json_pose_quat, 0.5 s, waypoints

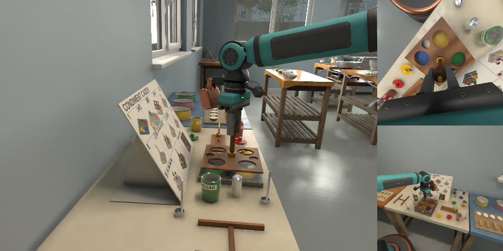R 528 -211 142, -1 1 -100, 45 89 0, 26. Camera 503 576 408, 20 -93 -31, -98 -21 1
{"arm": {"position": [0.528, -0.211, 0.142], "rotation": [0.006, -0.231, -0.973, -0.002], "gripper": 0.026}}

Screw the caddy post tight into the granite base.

{"arm": {"position": [0.527, -0.211, 0.142], "rotation": [0.006, -0.543, -0.840, -0.004], "gripper": 0.000}}
